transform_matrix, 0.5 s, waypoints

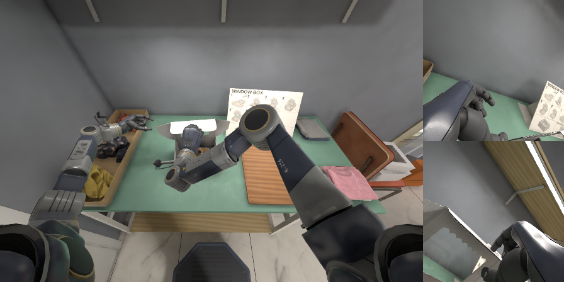R 560 71 247, 79 -25 -56, 57 0 82, 18, tips 16 23 124, 15 69 125, 7 43 68, -10 41 58, -22 41 53. L 656 310 214, 12 -93 -34, -99 -13 0, 34, tips 15 -13 124, 16 -80 125, 6 -44 74, -10 -40 66, -21 -39 60. Base. Head 0 49. Camera 112 3 705, 66 0 -75, 0 -100 0
right matrix: 0.204 0.573 0.794 0.560 0.969 -0.002 -0.248 0.071 -0.141 0.819 -0.556 0.247; gripper: 0.018; thumb: 0.016 0.023 0.124; index: 0.015 0.069 0.125; middle: 0.007 0.043 0.068; ring: -0.010 0.041 0.058; little: -0.022 0.041 0.053
left matrix: 0.047 -0.992 0.121 0.656 -0.339 -0.130 -0.932 0.310 0.939 0.002 -0.343 0.214; gripper: 0.034; thumb: 0.015 -0.013 0.124; index: 0.016 -0.080 0.125; middle: 0.006 -0.044 0.074; ring: -0.010 -0.040 0.066; little: -0.021 -0.039 0.060
base: 0.000 0.000 0.000
head: 0.001 0.849

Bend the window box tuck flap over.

right matrix: 0.184 0.674 0.715 0.564 0.969 -0.002 -0.247 0.070 -0.165 0.739 -0.654 0.222; gripper: 0.039; thumb: 0.015 0.014 0.124; index: 0.015 0.091 0.122; middle: 0.006 0.043 0.074; ring: -0.010 0.040 0.064; little: -0.022 0.040 0.058
left matrix: 0.047 -0.992 0.121 0.656 -0.339 -0.130 -0.932 0.310 0.940 0.003 -0.342 0.214; little: -0.021 -0.039 0.059
